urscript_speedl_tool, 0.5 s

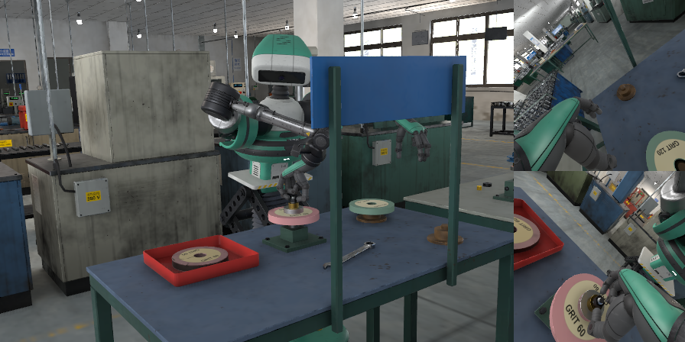R 95 351 1472, 1 100 1, -72 0 70, 16, tips 17 25 106, 17 68 108, 7 43 74, -10 40 66, -22 40 59. L 495 258 1673, 0 100 -1, -57 1 82, 78, tips 15 0 124, 24 -93 126, 6 -94 126, -10 -40 66, -21 -39 59. Base. Camera 475, -1 17 99, 100 4 0

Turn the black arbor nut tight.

speedl(in_tool([0.000, 0.002, 0.001, -0.01, -0.01, -0.51]), a=5) # right
rq_move(212) # right
set_thumb([0.000, 0.000, 0.000]) # right
set_index([0.000, 0.000, 0.000]) # right
set_middle([0.000, 0.000, 0.000]) # right
set_ring([0.000, 0.000, 0.000]) # right
set_little([0.000, 0.000, 0.000]) # right
speedl(in_tool([0.000, 0.000, 0.000, 0.00, 0.00, 0.00]), a=5) # left
rq_move(47) # left
set_thumb([0.000, 0.000, 0.000]) # left
set_index([0.000, 0.000, 0.000]) # left
set_middle([0.000, 0.000, 0.000]) # left
set_ring([0.000, 0.000, 0.000]) # left
set_little([0.000, 0.000, 0.000]) # left
set_base([0.000, 0.000, 0.000])
